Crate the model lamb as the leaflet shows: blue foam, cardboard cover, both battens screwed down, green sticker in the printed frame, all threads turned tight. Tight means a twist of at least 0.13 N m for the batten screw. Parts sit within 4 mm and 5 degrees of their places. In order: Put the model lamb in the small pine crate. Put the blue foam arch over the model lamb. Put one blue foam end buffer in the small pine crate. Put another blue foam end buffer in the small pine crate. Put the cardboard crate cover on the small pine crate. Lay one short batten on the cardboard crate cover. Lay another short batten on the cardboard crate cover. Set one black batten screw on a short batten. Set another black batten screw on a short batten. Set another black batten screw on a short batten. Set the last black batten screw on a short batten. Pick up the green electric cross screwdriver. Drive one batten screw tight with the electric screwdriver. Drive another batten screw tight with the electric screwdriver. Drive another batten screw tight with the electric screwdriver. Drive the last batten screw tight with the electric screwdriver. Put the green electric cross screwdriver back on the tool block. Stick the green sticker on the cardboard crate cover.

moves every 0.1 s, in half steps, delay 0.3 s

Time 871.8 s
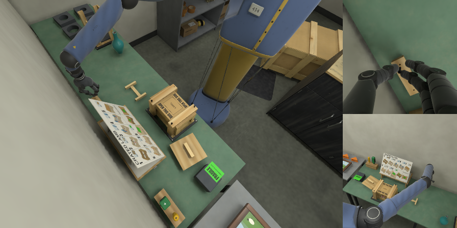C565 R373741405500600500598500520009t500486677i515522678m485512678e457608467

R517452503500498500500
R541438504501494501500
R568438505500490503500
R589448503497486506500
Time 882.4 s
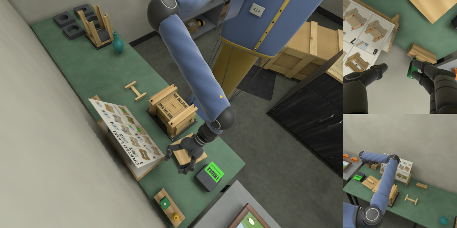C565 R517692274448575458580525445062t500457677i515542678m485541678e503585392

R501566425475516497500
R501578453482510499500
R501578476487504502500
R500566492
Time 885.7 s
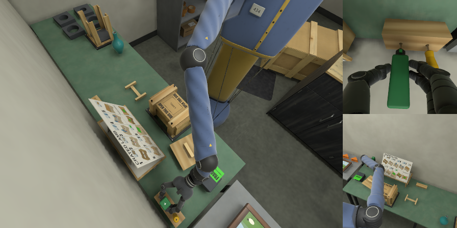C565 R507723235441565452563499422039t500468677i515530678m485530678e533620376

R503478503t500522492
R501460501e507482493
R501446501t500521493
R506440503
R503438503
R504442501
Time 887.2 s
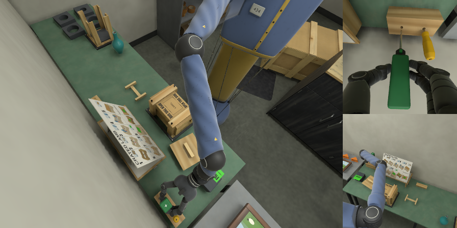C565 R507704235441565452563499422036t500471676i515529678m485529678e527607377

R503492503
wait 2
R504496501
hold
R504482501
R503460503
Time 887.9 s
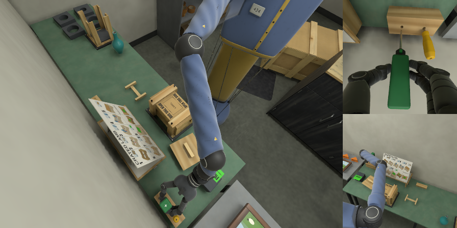C565 R506703235441565452563499422036t500471676i515529678m485529678e527607377

R503430506e496464499
R503406511500498500500e486446506
R500388523500494500500e465436519
R496382538501490499500e440430539
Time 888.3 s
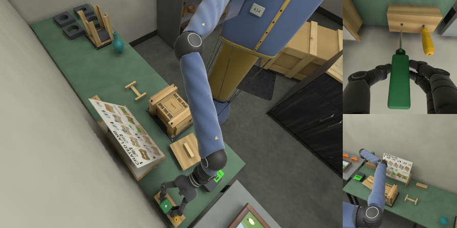C565 R506698235441565452563499422036t500471676i515529678m485529678e526605377

R491392558503484500500e417432559
R487402574500478500500e400426576
R487430588500474500500e396436591
R485446595501472499500e399440603
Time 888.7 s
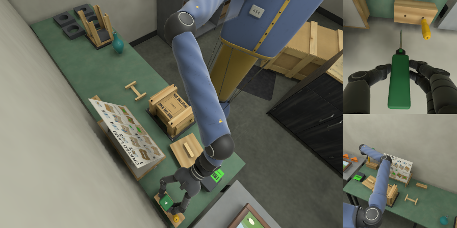C565 R506676241444565448567499426036t500471676i515529678m485529678e516591383

R487462599501470499500e399456614
R485476603501468499500e399476623
R484486608501468499500e404486632
R484494610501466499500e409498638
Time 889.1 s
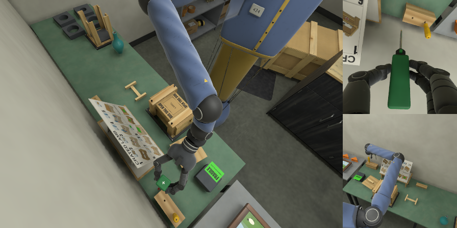C565 R503663256453564439578499438036t500471676i515529678m485529678e494575402

R484496610500464500500e416504645
R483498612499464499500e425510648
R483498615500464497500
R483498618501464499500
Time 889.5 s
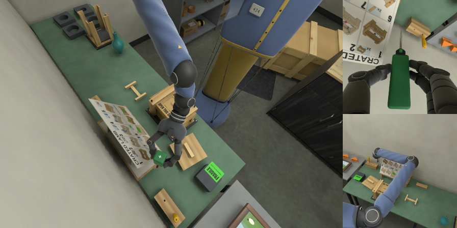C565 R499659278468564430591499458036t500471676i515529678m485529678e473570430

R483500618501462499500
R481500619499462499500e462530662
R481498622499460499500e473530659
R480496629499458499500e483530663
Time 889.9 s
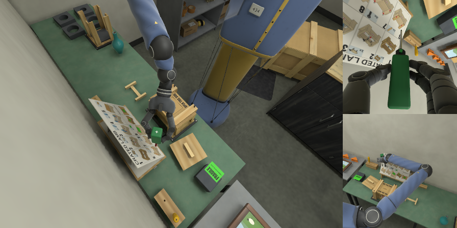C565 R495659302486564424598499481036t500471676i515529678m485529678e459572462

R479498636501456499500e493532658
R477498640501456499500e503532651
R477498637499456499500e511532640
R479498639499454499500
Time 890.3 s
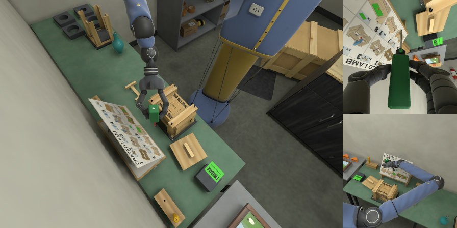C565 R490660331511564424599499513036t500471676i515529678m485529678e453577495

R479500636501454499500
R481514619501460499500
R485532595501468499500
R492544559501480499500
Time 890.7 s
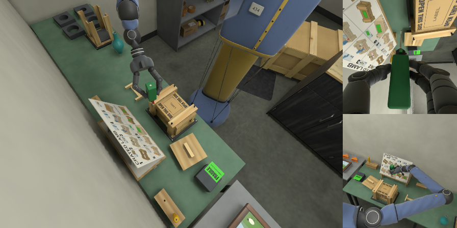C565 R485660361534563430590500543036t500471676i515529678m485529678e454583526

R499544527501490499500
R504528507
hold
R503496503
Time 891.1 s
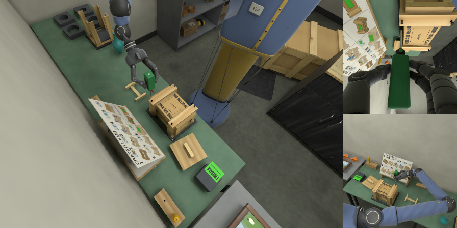C565 R482667378546563438580500560036t500471676i515529678m485529678e457589540

hold
R503496503
R503504500
R504512496
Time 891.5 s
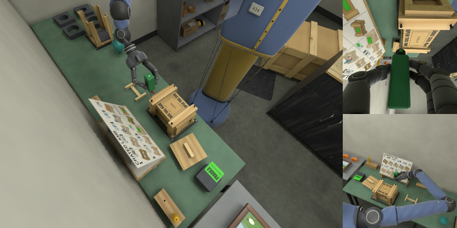C565 R482670378547563439580499560036t500471676i515529678m485529678e457589540

R504514496497500500500
R503512500
R504510504
R504508504
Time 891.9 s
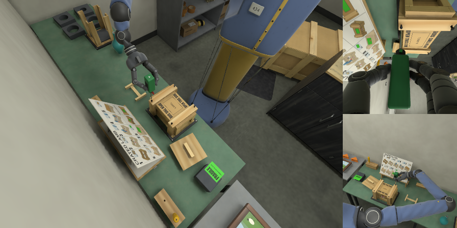C565 R482672378547563439580499560036t500471676i515529678m485529678e457589539

R504508501
R503508500
Re500496494
R501508501
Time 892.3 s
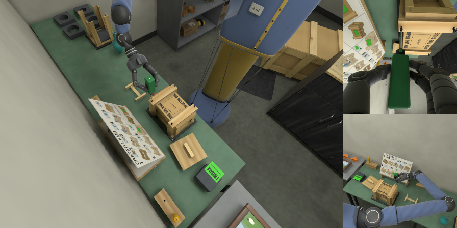C565 R482675378547563438580500560036t500471676i515529678m485529678e457590539

R501508501
R503508503
R503510503
hold
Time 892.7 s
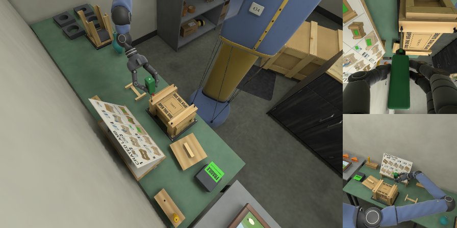C565 R482676378547562438580500560036t500471676i515529677m485529678e457590538

hold
R503510500
hold
R504510501
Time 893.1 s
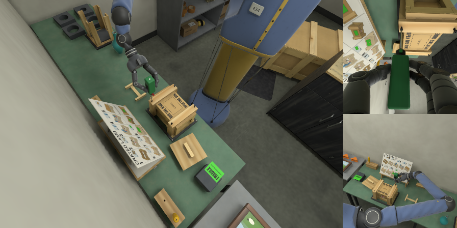C565 R482676378547562438580500561036t500471676i515529677m485529678e457590538

hold
hold
R503510503
hold
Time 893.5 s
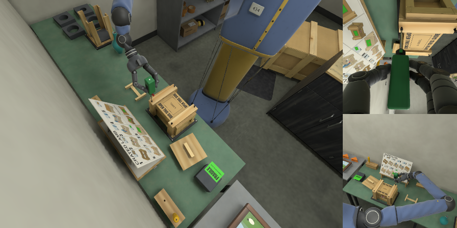C565 R482676378548562438580500561036t500471676i515529677m485529678e457590538

hold
R504510501
hold
hold
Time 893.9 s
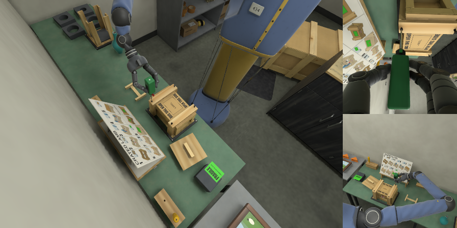C565 R482677378547562438580500560036t500471676i515529677m485529678e457590538

R503510503
hold
hold
R503508500
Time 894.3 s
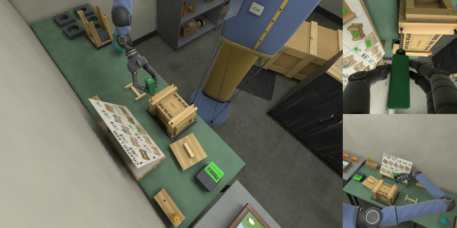C565 R482677378547562438580500560036t500471676i515529677m485529678e457590538

R503510500
hold
hold
R504508501
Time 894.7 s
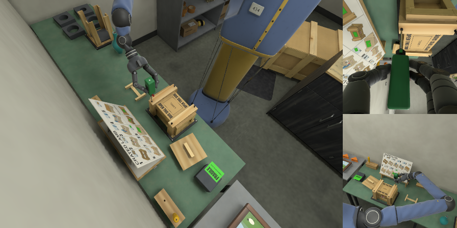C565 R482678378547562438580500560036t500471676i515529677m485529678e457590537

R504508501
R503508503
R503510503
hold
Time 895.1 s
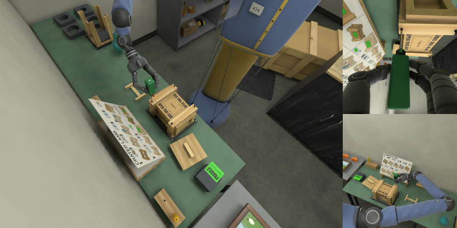C565 R482678378547562438580500560036t500471676i515529677m485529678e457590537

hold
hold
hold
hold
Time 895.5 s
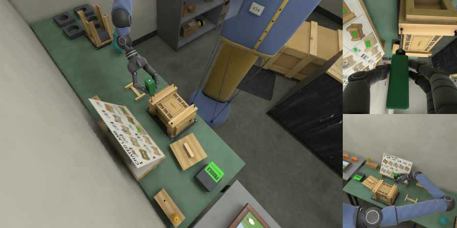C565 R482679378548562438579500561036t500470676i515528677m485529677e457590537

Ri500486497
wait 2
R504500501
R504494501503504500500
R503494500503500500500
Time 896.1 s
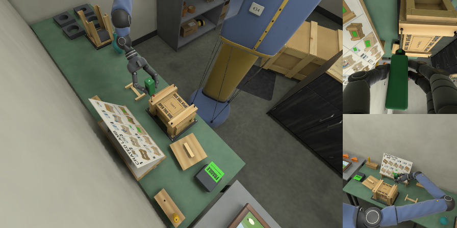C565 R482679378548562438578500562036t500469677i515527676m485528677e456590537

R503494500501494499500
R503494500500490500500
R503492500500490500500
R503490500500494500500
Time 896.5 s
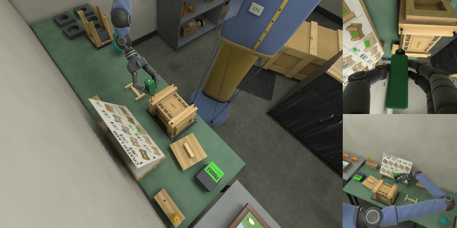C565 R482678378549563440578500563036t500469677i515527677m485528677e456590536

R503488500
R504484501
R504478501
R506466500
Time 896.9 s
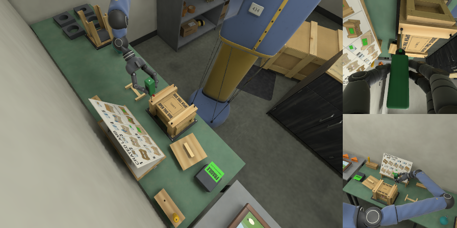C565 R482678378553563443573500568036t500470677i515528677m485529677e456589533

R513456490
R531462463500502500500e494482472
R553476437500504500500e490478445
R567490420500506500500
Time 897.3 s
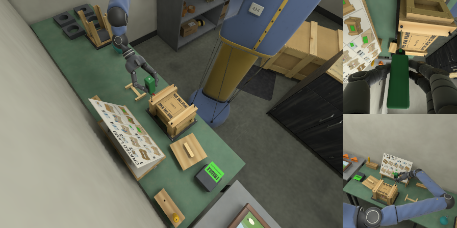C565 R482674378553563443573500568036t500470676i515528678m485529677e456588534

R571496416500508500500
R573498417500508500500
R571496419499508501500e494492415
R569498424497506500500e495492419
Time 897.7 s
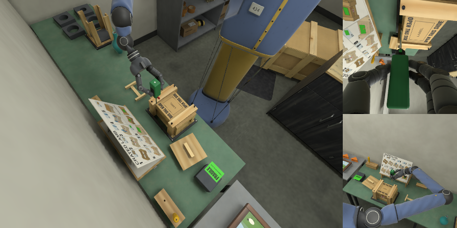C565 R491669366552563442575499566036t500470676i515528678m485529677e454584524

R562496429499506499500e498496422
R549498444500506500500e499500438
R535498462e500504458
R520496483e500504480
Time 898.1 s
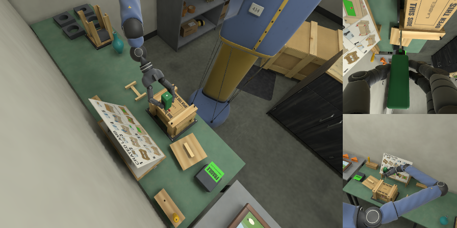C565 R506669348549563440578499563036t500470676i515528678m485529677e452582506

Re500502494
R503496503
hold
hold
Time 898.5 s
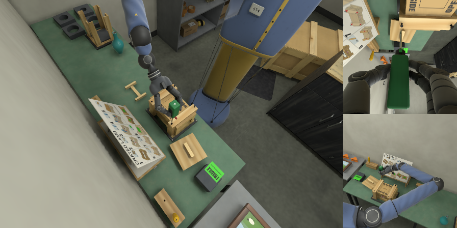C565 R513670339548563439579499561036t500470676i515528678m485529677e452582496

hold
R503496500
R503496500
R503496500
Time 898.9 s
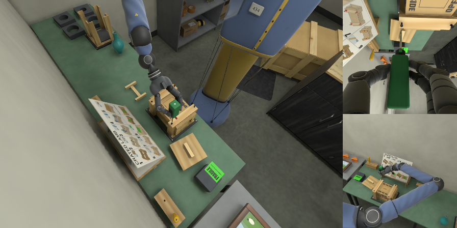C565 R514670339548563439579499561036t500470676i515528678m485529677e452582496

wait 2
R506506503496500499500
R509516506491500497500
R506518506
R503512503
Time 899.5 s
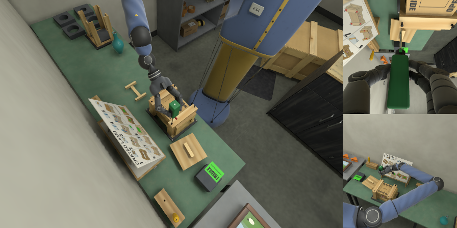C565 R513670339548563439579499561036t500470676i515528678m485529677e452582495

R504510501
R504512501
R504510501
R504506501
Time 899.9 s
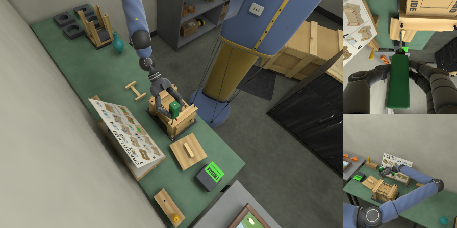C565 R514674339549560436579500561036t500470676i515528678m485529677e452585497

R503502503
hold
R503504500
hold
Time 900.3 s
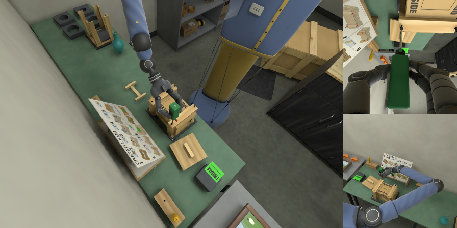C565 R514676339549560436579500561036t500470676i515528678m485529677e452586496

R504504501
R506506503
hold
R506506503
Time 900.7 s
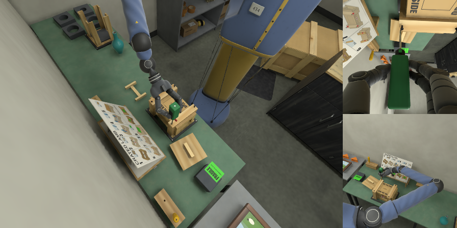C565 R514676339548560436580501561036t500470676i515528678m485529678e452586496

R504506501
R504508499
hold
R500508500
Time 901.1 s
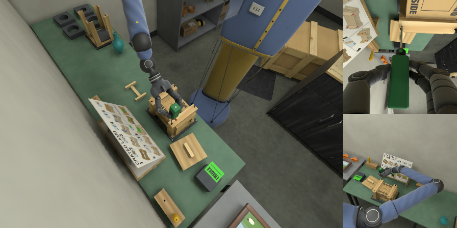C565 R514677339548560436579500561036t500470676i515529677m485529678e452586496

hold
R504508504
hold
R507508501
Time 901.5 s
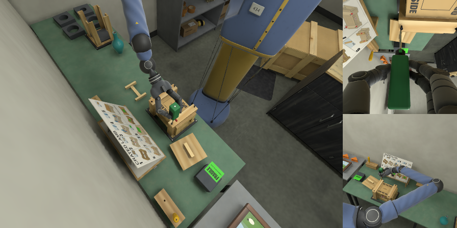C565 R514677339549560436579500561036t500470676i515528678m485529678e452587496

hold
R501508499
R501508501
R501508504
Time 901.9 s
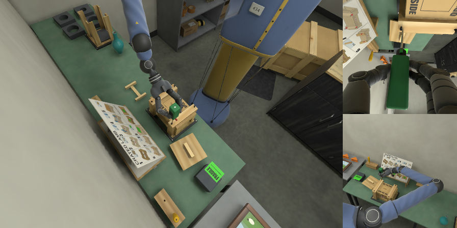C565 R514677339549560437579500561036t500470676i515529677m485529678e452587496

R506508506
R507508504
R506510500
hold
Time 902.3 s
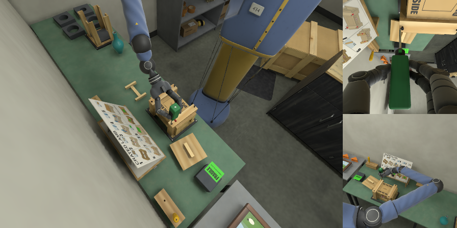C565 R514678339548559436579501561036t500471676i515528678m485530678e452587496

hold
R503510503
hold
R506510506m500481494
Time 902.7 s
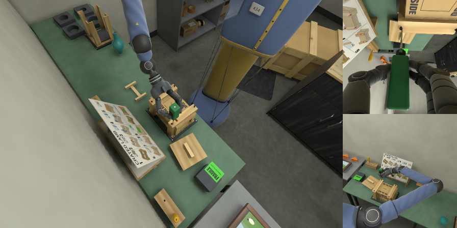C565 R514678339549560436579500561036t500471676i515529678m485529678e452587495

hold
hold
hold
R503508503
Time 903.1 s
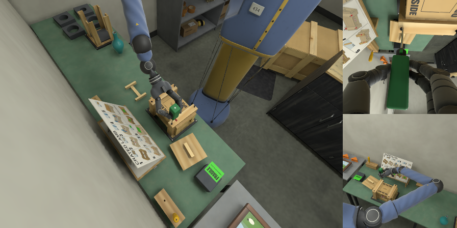C565 R514679339549560436579500561036t500471676i515529677m485529678e452588495

hold
hold
hold
hold
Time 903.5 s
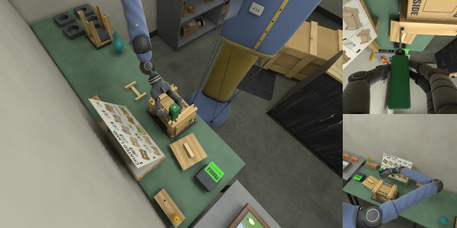C565 R514679339548559436579501561036t500471676i515529678m485530678e452588496

hold
hold
hold
hold
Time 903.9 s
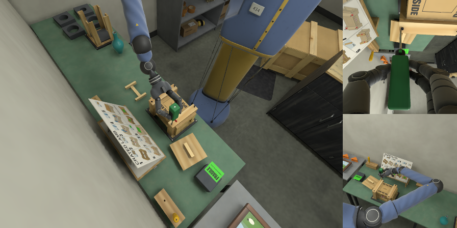C565 R514679339548559436579501561036t500471676i515529678m485530678e452588496

hold
hold
hold
hold
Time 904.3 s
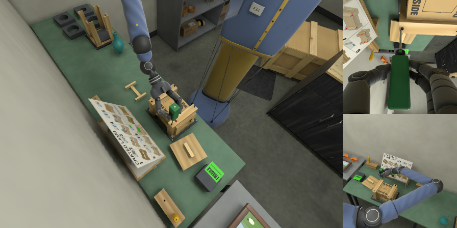C565 R514679339548559436579501561036t500471676i515529678m485530678e452588496

hold
hold
hold
hold
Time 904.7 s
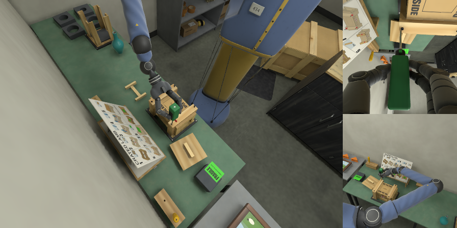C565 R514679339549559436579501561036t500471676i515529678m485530678e452588496

hold
hold
hold
hold
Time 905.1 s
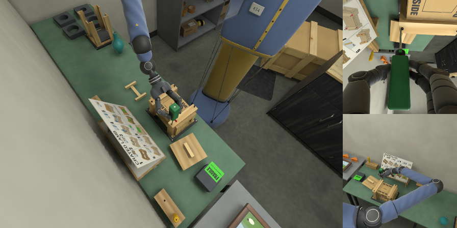C565 R514679339549559436579501561036t500471676i515529678m485530678e452588496

hold
hold
hold
hold
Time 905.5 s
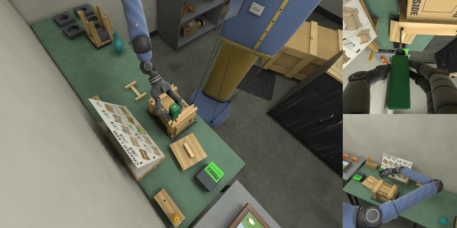C565 R514679339549559436579501561036t500471676i515529678m485530678e452588496

hold
hold
hold
hold
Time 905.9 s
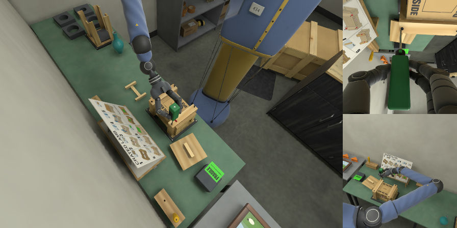C565 R514679339549559436579501561036t500471676i515529678m485530678e452588496

hold
hold
hold
hold
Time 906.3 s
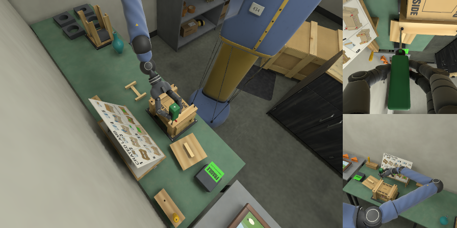C565 R514679339549559436579501561036t500471676i515529678m485530678e452588496

hold
hold
hold
hold
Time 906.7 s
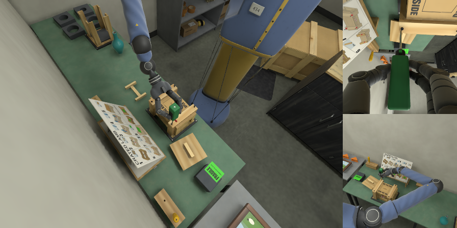C565 R514679339549559436579501561036t500471676i515529678m485530678e452588496

hold
hold
hold
hold
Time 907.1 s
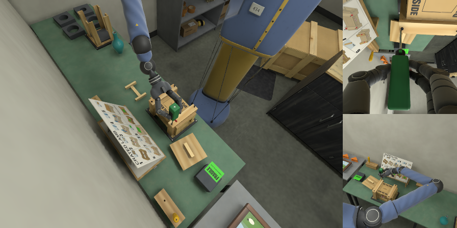C565 R514679339549559436579501561036t500471676i515529678m485530678e452588496

hold
hold
hold
hold
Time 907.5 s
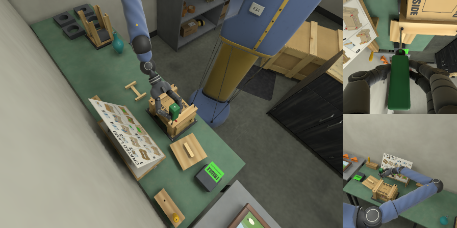C565 R514679339549559436579501561036t500471676i515529678m485530678e452588496

hold
hold
hold
hold
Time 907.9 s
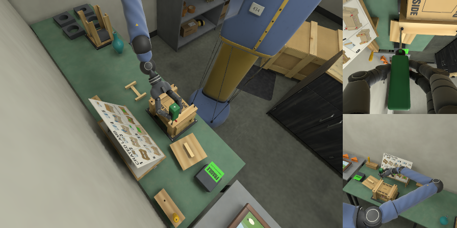C565 R514679339549559436579501561036t500471676i515529678m485530678e452588496

hold
hold
hold
hold
